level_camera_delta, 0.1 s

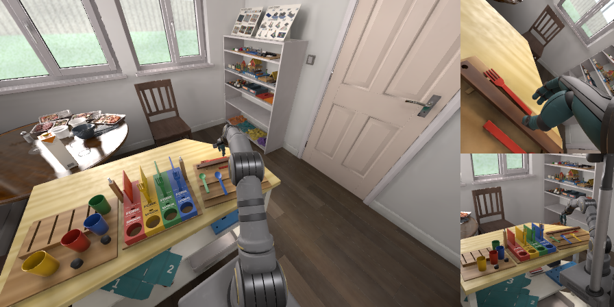R -46 571 710, 0 100 0, -36 0 93, 34, tips 13 16 104, 18 63 105, 3 63 105. Base. Head -33 39. Camera 660, 0 63 77, 100 0 0

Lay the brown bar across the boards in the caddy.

R499520500500500500499t500499500m500500500 B500500500
